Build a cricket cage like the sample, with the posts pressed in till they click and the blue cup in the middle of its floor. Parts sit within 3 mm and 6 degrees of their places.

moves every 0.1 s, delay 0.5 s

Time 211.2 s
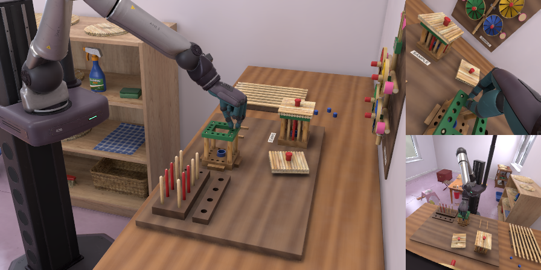C527 R523637538507600499597492478000t515537625i516556626m507545564r490542557l479541552e422536527

Rt500496500i500504500
Rt500493500i499507499m500500502r500500502l500500502
Rt500492500m500499505l500499502
Ri499503500m500500504r500497504l501497503
Rt500499500m500501504r500497504l501498503
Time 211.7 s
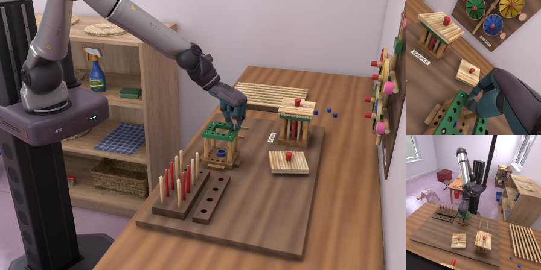C527 R523637538507600498597493477000t515537625i516557627m507545564r490542557l479541552e422536527

R499496500t500502500i500499500m500501503l500499503
R499490500r500500502l500500502
R496484496m499500502r500500502l500500502
R490479489t500501500
R480480476500501500500r500501502l500500501
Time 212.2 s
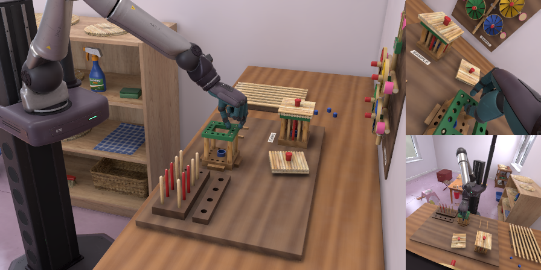C527 R523637538507600499597493477010t515529625i515564626m507544569r490540561l479539555e422536527

R469484461500502500500m500499501l500501501
R460490450500503499500e459489487
R454495443m500499501
R452500441500503499500m500500501
R452504441m500500501
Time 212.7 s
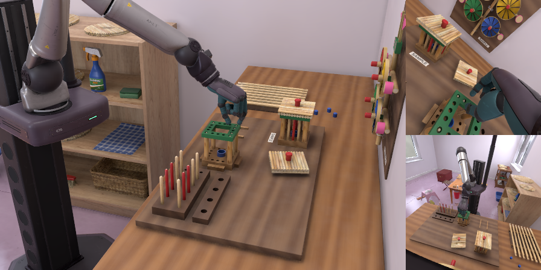C527 R522633536508600499597492477007t515531625i515563626m506545572r490539565l479538558e419535526

R457510447499503500500
R466517459
R477519473
R487514486
hold
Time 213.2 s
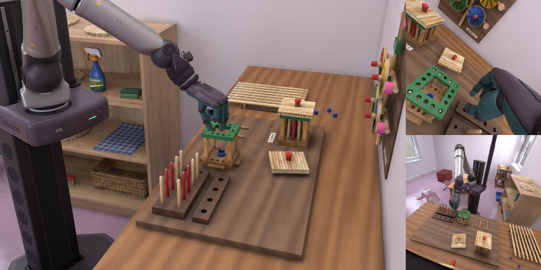C527 R507630517508600498596491474007t515531625i515563626m506544574r490540566l478539559e404530522

hold
hold
hold
R499506500
R499512500
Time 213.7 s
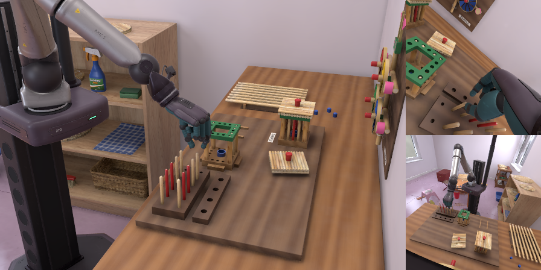C527 R497636504508600497596491472007t515531625i515563626m506544574r490540566l478539559e397531518

R499516500
R499515500
R499510500
hold
hold
hold
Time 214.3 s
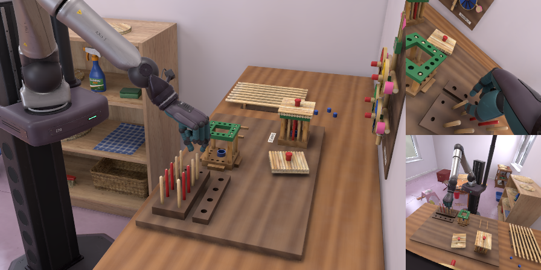C527 R496638503508600497596491472007t515531625i515563626m506544574r490540566l478539559e398530519

hold
Rt500506500i501494500
hold
Rt500506500i501493500
Rt500505500i501494500
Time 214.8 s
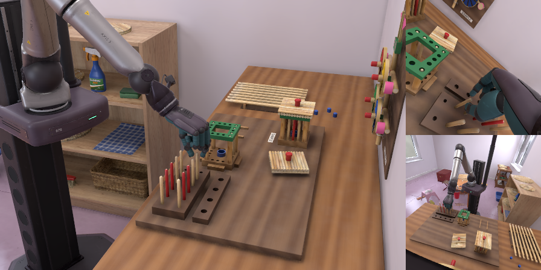C527 R496642503508600497596491472007t515531625i515563626m506544574r490540566l478539559e404530523

Rt500502499i500496499
Rt501506498i501493497m500500498r500500498l501500499
R499498500t501508497i501492496m500500497r500500497l501500497
R499487500t501510497i501491497m500500497r500500497
R499472500m500500497r500500497l500500497
R500454502m500500497r500500497
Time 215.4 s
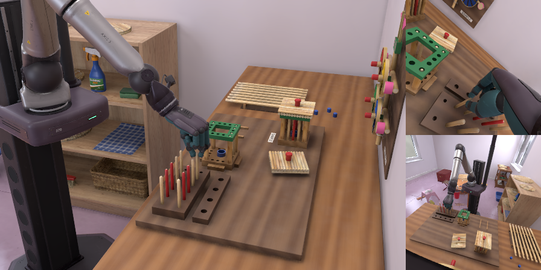C527 R496642503508600497596491472000t515537625i516557627m506544574r490540566l478539559e404530523

R501440504500499500500m500500497r500500497l500500498
R505432510500498500500
R511432518501497500500m500500497r500501498l500501498
R520442530501496500500e492498503
R529455541e510497507
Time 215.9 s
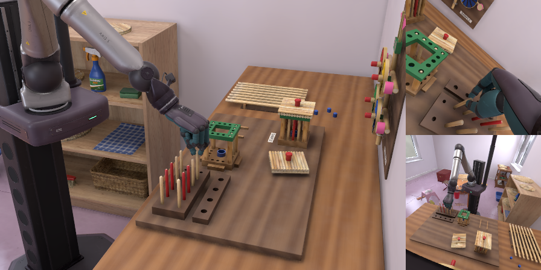C527 R496639503508600497596491472000t515538624i516556626m506544571r490540562l479539556e400530520

R536473549500497500500m500500498r499501499l500501499e526498510
R539487553500497500500
R533501546
R525509535
R514510521
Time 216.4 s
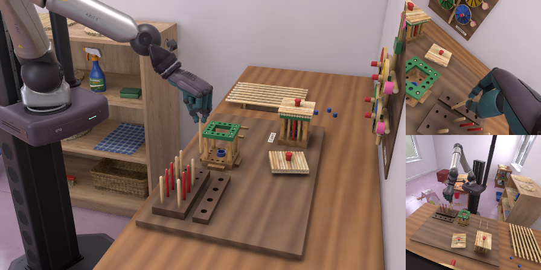C527 R499616507508600497596491474000t515537625i516556626m506544566r490541559l479540553e387530517

hold
hold
hold
hold
hold
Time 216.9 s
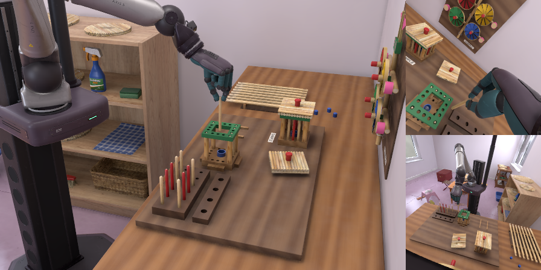C527 R513611525508600498597492477000t515537625i516556626m506544564r490541558l478541552e399530521

R498503500
R498507500499500500500
R498509500
R499508500
R499505500
hold
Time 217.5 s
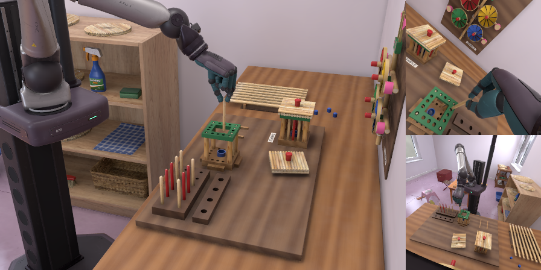C527 R515612527508600498597492477000t515537625i516556626m506544564r490541558l478541552e401530522

hold
hold
R498512500
R498526500
R498544500e521507499
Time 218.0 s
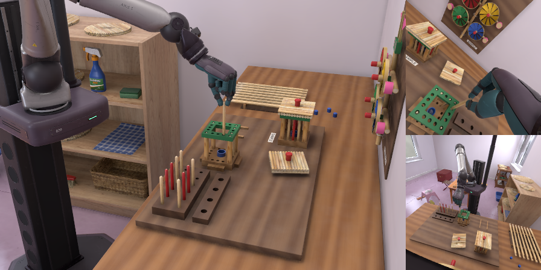C527 R515615527508600497597492478000t515537625i516556626m506544564r490541558l478541552e402530522

R499554501
R499552501
R498543501
R498526501
R498513500t500506498i501493498r500501500
Rt500502499i500498499
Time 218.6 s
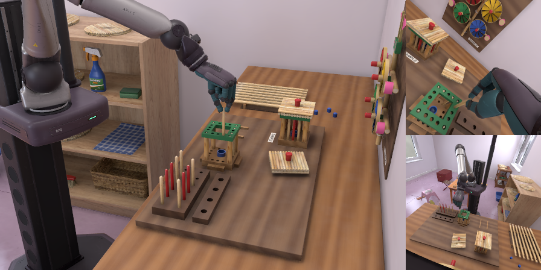C527 R515622527508600497597492477000t515537625i516556626m506544564r490541558l478541552e405531522

R498501500t500499500i500501500r500499500
Rt500497500i499503500r500499500
Rt500495500i499505500
Rt500492500i499506499m500499504r500500503l500499502
Rt500492500m500500504r500500504l501497503
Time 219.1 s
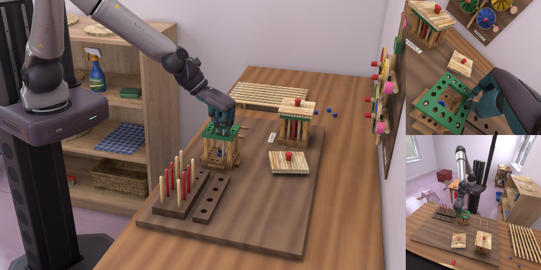C527 R515637527508600497597492478000t515537625i516556626m506544564r490542558l478541552e414533524

Rt501492501i500502500m500500503l501497503
R498499500t500493501m500500502r500500502l501498503
R499494500i500499500m500500502r500500502l500500502
R498489499t500494502m500500502r500500502
R493482496m500500502r500500502l500500502
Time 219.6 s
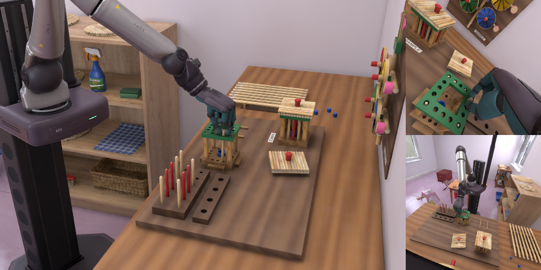C527 R515637527508600497597491478002t515535624i515561626m506544565r490541558l478541553e414533524

R486479491500501500500t500502501m500500502r500500502
R473481481500502500500t500505499m500500502r500500502l501500501
R461487473500503500500t500505499m500500502l500501501
R452493467501503500500m500500502r500499501l500501501
R447497464501503500500m500500502
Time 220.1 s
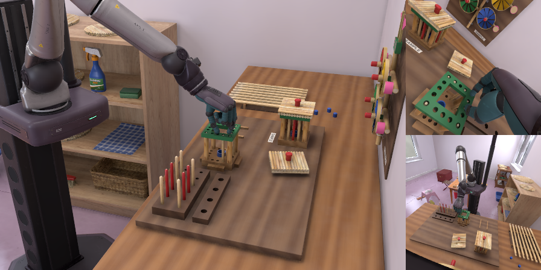C527 R515636527508600497597492478011t515527624i515563626m506544570r490541563l479538557e413533524

R446502463501503500500e457493497
R448507465500503499500e463495498
R458515472500503500500e479496501
R470519481
R483517490500502500500
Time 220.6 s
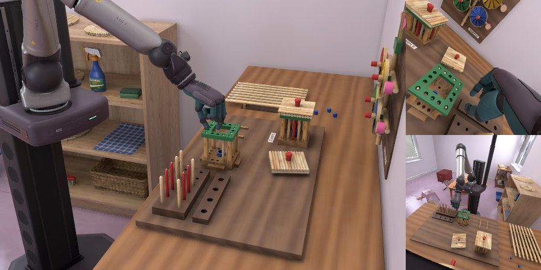C527 R505630520508600497596492475007t515531624i515563626m507543573r490541566l478539559e402528525

hold
hold
R498500499500500500500
hold
hold
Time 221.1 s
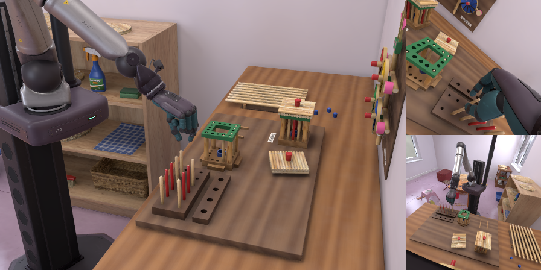C527 R487633508508600497595491471007t515531624i515562625m507543574r490540566l478539560e390526525

hold
hold
R499506501
R499512501
R499516502
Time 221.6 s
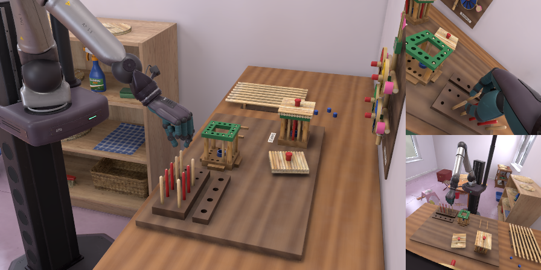C527 R485636507508600497595491471007t515531624i515562625m507543574r490540566l478539560e392525527

R499514501
R499509500e522499520
hold
hold
hold
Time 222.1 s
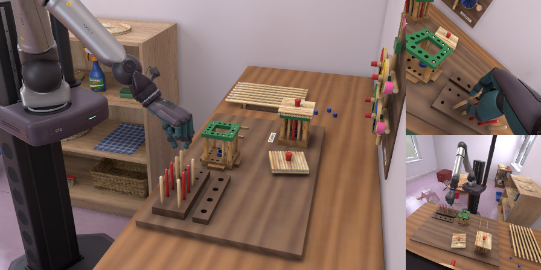C527 R485638507508600497595491471007t515531624i515562625m507543574r490540566l478539560e394525529

hold
Rt500505500i501495500
hold
Rt500505500i501495500
Rt500505500i500495500
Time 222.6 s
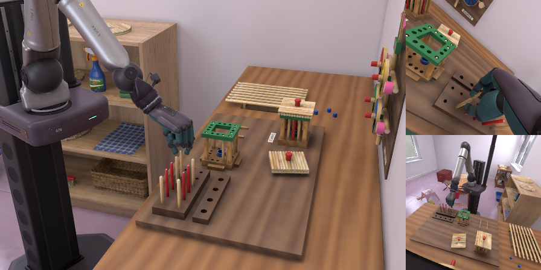C527 R486642507508600497595491471007t515531624i515562625m507543574r490540566l478539560e402524536

Rt500505500i500495500
Rt500502499i500497499
Rt501506498i501493497m500500498r500501498l501500498
Rt501507497i501493497m500500497r500500497
R499499501t501509497i501492497m500500497r500500497l501500497
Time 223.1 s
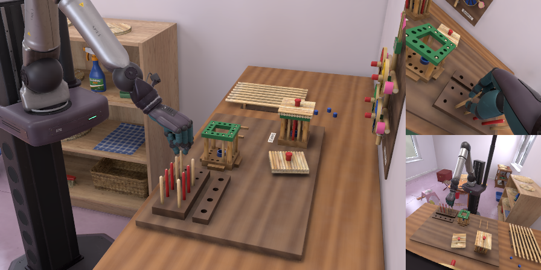C527 R486642507508600497595491471000t515536624i516558626m507543574r490540566l478539560e403524536

R499495501m500500497r500500497
R499490501m500500497r500500497l500500497
R499487500m500500497r500500497e471504472
R499484499e464507463
R499482499m500500497r500501498l500501498e464508465
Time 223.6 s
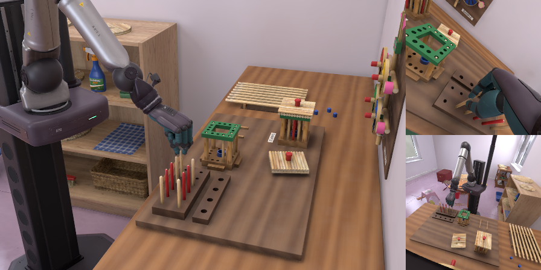C527 R486642507508600497595491471000t515537624i516556625m507543572r490540564l479539558e403524536

R499473500e462507471
R501460502500499500500e458506478
R503448505500498500500m500501498r500501499l500501499e456506481
R508439511501497500500
R514437519501496500500
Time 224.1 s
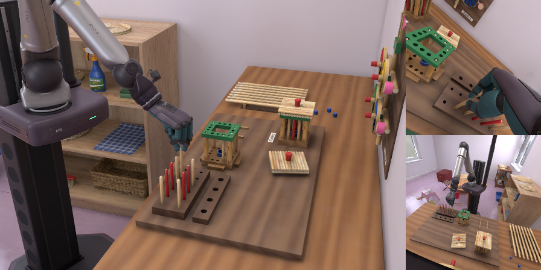C527 R486640508508600497595492471000t515538624i516556625m507544568r490540560l479539554e396525530

R525445530501496500500
R535458540500496500500
R543475548500496500500
R545490550e542498509
R538502543500497499500
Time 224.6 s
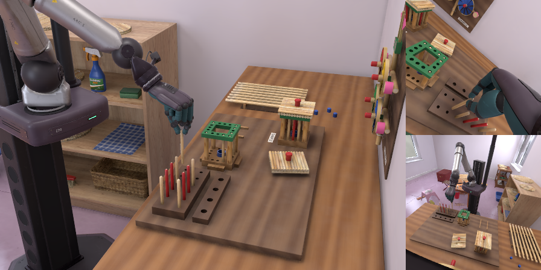C527 R487624508508600497595491471000t515538624i516556625m507545565r490541558l478541552e381527521

R528509532
R515509519
hold
hold
hold
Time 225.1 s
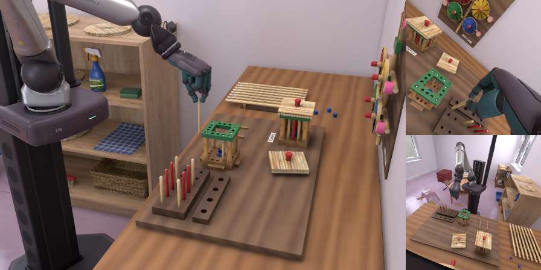C527 R498610520508600498597492476000t515538624i516556625m507545565r490542558l478541552e386527523

R499500500
hold
hold
R499503499500500501500
R499507499
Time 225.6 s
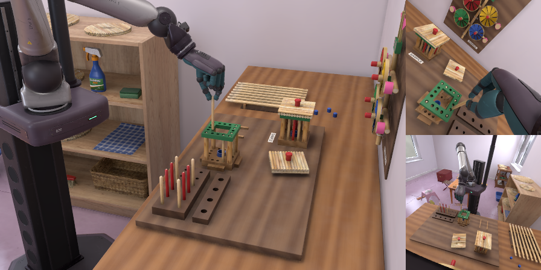C527 R507612530508600498597491478000t515538624i516556625m507545565r490542558l478541552e394527524

R499509499
R499509500500500501500
hold
hold
hold
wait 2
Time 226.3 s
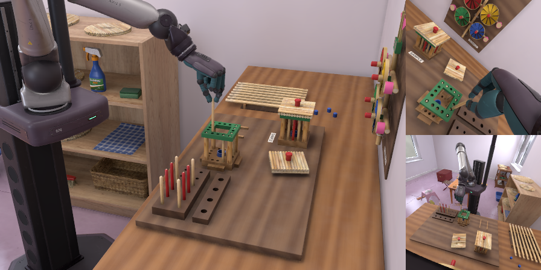C527 R507614530508600498597492478000t515538624i516556625m507545565r490542558l478541552e396528523

R498512501
R498526501
R499543501e523504502
R499553500e530506504
R498552501e531506505
R498543501
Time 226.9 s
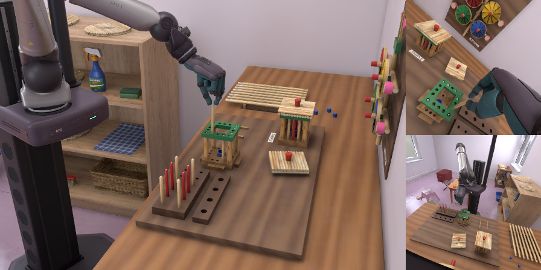C527 R507616530507600498597493478000t515538624i516556625m507545565r490542558l478541552e397528523

R498527501
Rt500506498i501494498r500501499
R498505500t500502500i500498500r500500499
Rt500499500i500501500r500499500
Rt501496500i500503499r500500501
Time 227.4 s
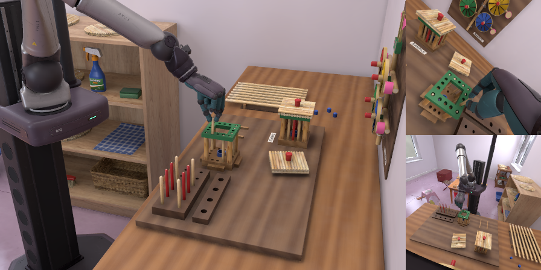C527 R507630530507600498597493478000t515538624i516556625m507545565r490542558l478541552e405530524

Rt500494500i499504499
hold
Rt500494501
Rt500494501i500501500
R498499500t501493501
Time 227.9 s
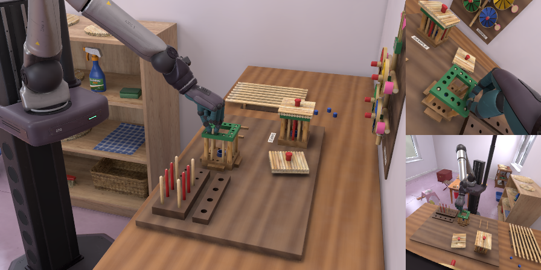C527 R507637530507600498597493478000t515538624i516557626m507545564r490541558l478541552e409530525

R498495500
R498489498t501493502
R496482493500501499500t500497501m500500501r500499501l500500501
R493478485500502499500t500501500m500499505r500498503
R487481470500503499500t500503500m500500504r500498503l501497503
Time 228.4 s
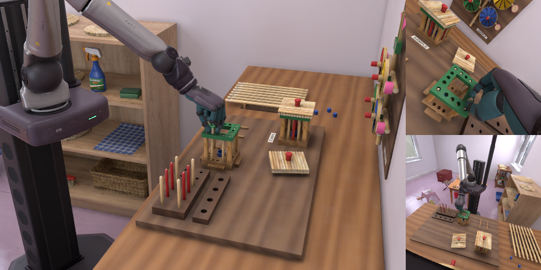C527 R507637530507600498597493478002t515535623i515561625m507545564r490542558l478541552e409530525

R481486455500505500500m499501504r500498503l501497504
R477492444500505500500m499501503r500500502
R475497439500506499500m500500502r500500502
R474502438500506499500m500500502r500500502l500500501e474508475
R475507441500506499500m500500502l500500501
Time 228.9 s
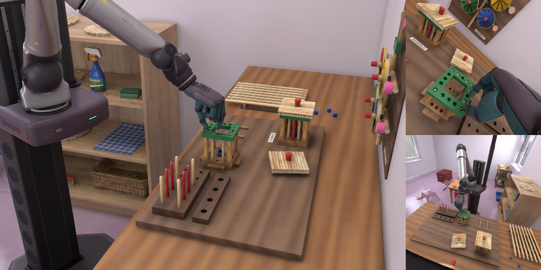C527 R507633528507600498597492477009t515529625i516562625m507544566r491541560l478541553e406529525

R480514452500505499500r499500502l500500501
R485519466500504499500l500501501
R491516481m500499501r500501501
Rr500501501l500501501
Ri500501500m500499501
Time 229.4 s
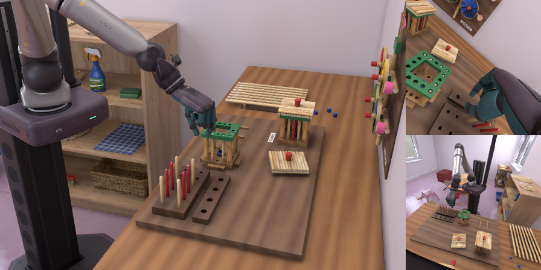C527 R499630509508600497595492471007t516531625i516562625m506545571r491539564l479538557e396530519

Rm500500501
Rm500500501l501500501
hold
hold
hold
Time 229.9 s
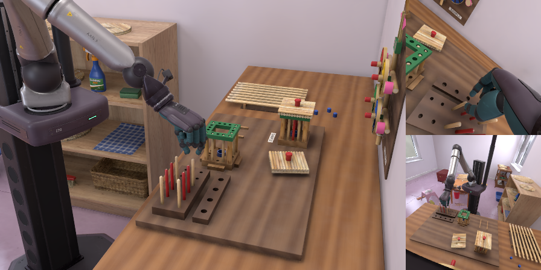C527 R494636496509600497594491466006t516531625i516562625m506544573r490540566l478539558e394532515

hold
R500500501
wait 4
R499505500
R499511499
R499515499
